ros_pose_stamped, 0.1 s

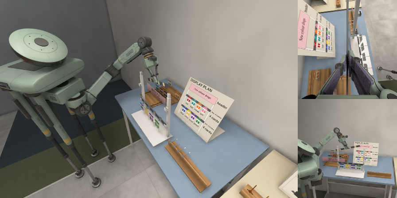R 718 239 320, 40 -32 -86, -71 -71 -6, 4. Base. Camera 975 -492 747, -32 73 -60, 93 36 -7
pose: {position: {x: 0.7180, y: 0.2392, z: 0.3202}, orientation: {x: 0.888, y: -0.377, z: 0.255, w: 0.075}}
gripper: {position: 0.0044}
base: {forward: 0.0000, left: 0.0000, turn_left: 0.000}

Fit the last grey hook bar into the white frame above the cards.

pose: {position: {x: 0.7351, y: 0.1915, z: 0.3461}, orientation: {x: 0.878, y: -0.386, z: 0.269, w: 0.085}}
gripper: {position: 0.0001}
base: {forward: -0.0001, left: -0.0001, turn_left: 0.000}
